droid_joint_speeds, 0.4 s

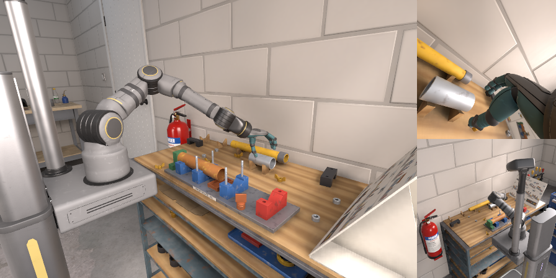R joints -26 57 -65 106 -46 -31 86, 570 -238 115, 28 -18 -94, 84 -43 33, 63, tips 13 2 104, 17 77 105, 4 77 105. Torso joints 574. Base. Camera -130 -712 411, 63 72 -28, 75 -66 -4

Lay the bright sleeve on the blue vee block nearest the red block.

[0.39, 0.13, 0.07, -0.27, -0.20, -0.99, -0.49, 0.21, 0.000, 0.000, 0.000, 0.000, 0.000, 0.000, 0.000, 0.000, 0.000, 0.000, 0.000, 0.000, 0.000]
